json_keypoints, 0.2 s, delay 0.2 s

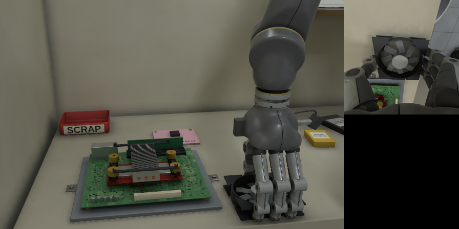R 374 105 25, 0 0 -100, -64 77 0, 111, tips 0 -73 176, 30 59 178, 0 62 177, -30 59 178. Base. Camera 202 707 398, 50 -80 -34, -85 -53 0
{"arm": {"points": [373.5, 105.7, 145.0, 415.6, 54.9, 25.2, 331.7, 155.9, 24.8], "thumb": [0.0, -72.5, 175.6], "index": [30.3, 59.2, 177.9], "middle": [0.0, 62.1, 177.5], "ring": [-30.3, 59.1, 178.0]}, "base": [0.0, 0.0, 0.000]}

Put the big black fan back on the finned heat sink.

{"arm": {"points": [373.8, 106.0, 171.8, 411.2, 61.0, 52.0, 336.7, 150.6, 51.7], "thumb": [0.0, -30.5, 173.4], "index": [30.3, 37.2, 176.7], "middle": [0.0, 37.1, 176.2], "ring": [-30.3, 39.9, 177.2]}}
